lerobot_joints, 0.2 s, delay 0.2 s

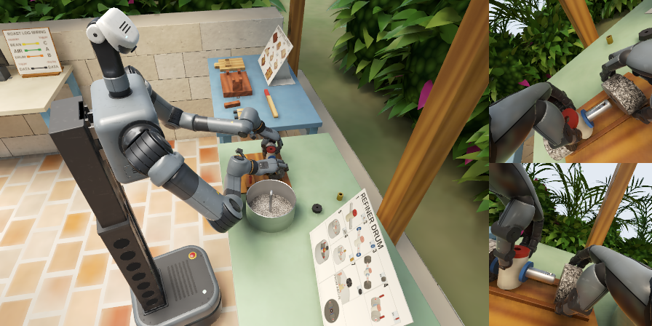R joints 32 30 -77 86 -32 -67 128, 586 -27 56, 51 18 -84, 82 -38 42, 70, tips 16 4 124, 27 89 125, 6 92 124, -13 42 57. L joints 25 21 -38 90 14 -63 31, 620 81 78, 0 0 -100, -97 26 0, 34, tips 16 -20 124, 26 -70 125, 6 -71 125, -13 -42 57. Torso joints 794. Base. Camera 84 -892 1011, 28 68 -67, 92 -39 -2
{"right_j1.pos": 32.0, "right_j2.pos": 30.0, "right_j3.pos": -77.0, "right_j4.pos": 86.0, "right_j5.pos": -31.6, "right_j6.pos": -66.6, "right_j7.pos": 128.2, "right_grip.pos": 73, "right_thumb_x.pos": 16.2, "right_thumb_y.pos": 4.3, "right_thumb_z.pos": 123.9, "right_index_x.pos": 27.4, "right_index_y.pos": 89.1, "right_index_z.pos": 124.6, "right_middle_x.pos": 5.6, "right_middle_y.pos": 92.3, "right_middle_z.pos": 124.5, "right_ring_x.pos": -13.4, "right_ring_y.pos": 41.7, "right_ring_z.pos": 57.1, "left_j1.pos": 24.6, "left_j2.pos": 21.3, "left_j3.pos": -38.0, "left_j4.pos": 90.0, "left_j5.pos": 13.8, "left_j6.pos": -62.5, "left_j7.pos": 30.9, "left_grip.pos": 36, "left_thumb_x.pos": 16.4, "left_thumb_y.pos": -19.6, "left_thumb_z.pos": 123.7, "left_index_x.pos": 25.6, "left_index_y.pos": -69.9, "left_index_z.pos": 124.6, "left_middle_x.pos": 5.6, "left_middle_y.pos": -71.2, "left_middle_z.pos": 125.0, "left_ring_x.pos": -13.4, "left_ring_y.pos": -41.5, "left_ring_z.pos": 57.4, "t1.pos": 793.6, "forward.pos": 0.0, "left.pos": 0.0, "turn_left.pos": 0.0}

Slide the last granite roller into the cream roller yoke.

{"right_j1.pos": 31.8, "right_j2.pos": 29.1, "right_j3.pos": -76.8, "right_j4.pos": 86.1, "right_j5.pos": -31.8, "right_j6.pos": -67.6, "right_j7.pos": 128.2, "right_grip.pos": 57, "right_thumb_x.pos": 19.5, "right_thumb_y.pos": 40.6, "right_thumb_z.pos": 118.7, "right_index_x.pos": 26.5, "right_index_y.pos": 70.9, "right_index_z.pos": 123.5, "right_middle_x.pos": 5.6, "right_middle_y.pos": 74.1, "right_middle_z.pos": 122.2, "right_ring_x.pos": -13.2, "right_ring_y.pos": 41.2, "right_ring_z.pos": 57.3, "left_j1.pos": 24.5, "left_j2.pos": 21.3, "left_j3.pos": -37.9, "left_j4.pos": 90.4, "left_j5.pos": 13.7, "left_j6.pos": -62.8, "left_j7.pos": 31.0, "left_grip.pos": 20, "left_thumb_x.pos": 20.1, "left_thumb_y.pos": -53.8, "left_thumb_z.pos": 112.7, "left_index_x.pos": 24.6, "left_index_y.pos": -53.6, "left_index_z.pos": 119.8, "left_middle_x.pos": 5.6, "left_middle_y.pos": -53.8, "left_middle_z.pos": 118.0, "left_ring_x.pos": -13.3, "left_ring_y.pos": -41.6, "left_ring_z.pos": 56.9, "t1.pos": 793.9, "forward.pos": 0.0, "left.pos": 0.0, "turn_left.pos": 0.0}
